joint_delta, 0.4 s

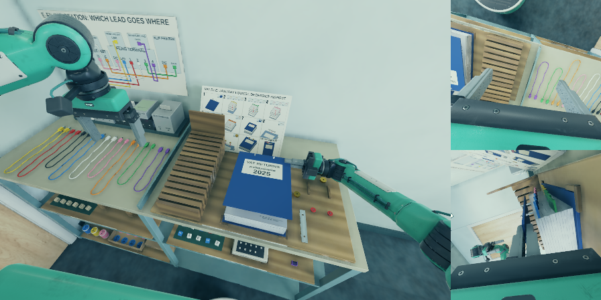R joints 53 35 -74 55 -13 66 -16, 693 -161 90, 10 100 -3, -14 -1 -99, 3. L joints 115 69 -94 124 109 -101 57, 435 323 379, 0 0 -100, 0 100 0, 110. Torso joints 705. Base. Camera 136 13 679, 70 11 -70, 16 -99 0

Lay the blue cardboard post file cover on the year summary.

R492498505498497501479497 B500500500
